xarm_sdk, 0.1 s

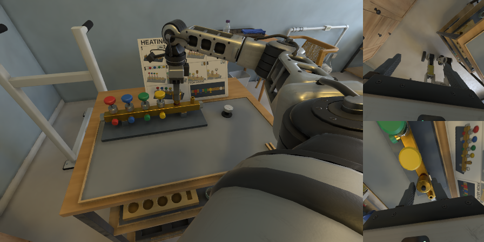R 459 -416 939, 0 0 -100, 73 -69 0, 43. L 364 275 1073, 0 0 -100, 0 -100 0, 110. Base. Head -47 43. Camera 97 -60 1271, 50 -53 -69, -73 -69 0
right.set_servo_cartesian([458.7, -415.7, 938.6, 180.0, 0.0, 46.6])
right.set_gripper_position(329)
left.set_servo_cartesian([364.1, 275.3, 1073.0, 180.0, 0.0, 0.1])
left.set_gripper_position(850)
base.move(0.0, 0.0, 0.0)
head.move(-46.7, 43.3)

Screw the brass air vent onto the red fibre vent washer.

right.set_servo_cartesian([458.4, -416.1, 937.7, 180.0, 0.0, 75.7])
right.set_gripper_position(347)
left.set_servo_cartesian([364.2, 275.2, 1073.0, 180.0, 0.0, 0.0])
